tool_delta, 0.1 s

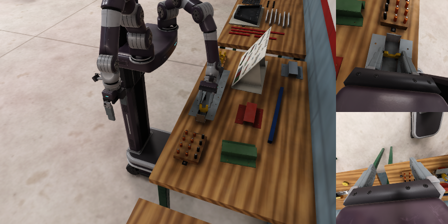R -228 687 761, 0 100 -1, 36 1 93, 94. L 178 878 1001, -25 71 -65, -93 0 36, 47. Base. Camera 1855, -2 68 73, 100 2 0

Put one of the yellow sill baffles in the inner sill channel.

R500500500 L491499509500500500490 B500500500
